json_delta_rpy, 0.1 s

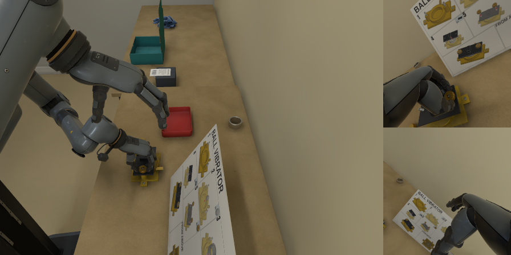R 482 -149 474, 0 0 -100, 100 0 0, 96, tips 17 -13 122, 29 106 123, 6 107 125, -18 107 121. L 450 58 67, -1 -3 -100, -99 -12 1, 20, tips 16 -27 123, 25 -64 125, 6 -63 124, -13 -42 57. Base. Camera 553 -529 778, 9 73 -68, 99 -12 -1

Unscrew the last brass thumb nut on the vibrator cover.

{"left": {"rotation": {"roll": -0.2, "pitch": 0.1, "yaw": 2.3}, "grip": 0.06, "thumb": {"thumb_x": -1.2, "thumb_y": 8.8, "thumb_z": 2.7}, "index": {"index_x": 0.5, "index_y": -5.2, "index_z": 1.5}, "middle": {"middle_x": 0.0, "middle_y": -3.1, "middle_z": 1.0}}}
